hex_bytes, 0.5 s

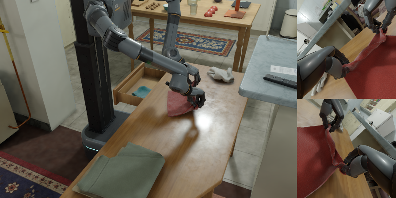R 235 862 1194, 17 99 3, 81 -15 56, 0, tips 19 43 121, 25 61 125, 6 58 125, -13 52 121. L 242 856 1383, 17 99 3, -94 15 32, 1, tips 14 -42 121, 25 -60 125, 6 -60 125, -13 -52 121. Base. Camera 1657, -1 57 82, 100 1 0

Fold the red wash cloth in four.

8E57697D27A57BC872FFF8008008008008008008008008008008008007E291F7B788A7E287EFFF800800800800800800800800800800800800800800800
